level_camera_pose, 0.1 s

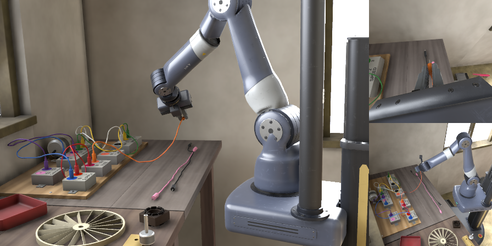R -18 310 1628, 26 64 73, 96 -24 -13, 11. Base. Camera 458, -1 20 98, 100 4 0
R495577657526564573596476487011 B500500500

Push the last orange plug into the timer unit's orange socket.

R492577656518563576595470502000
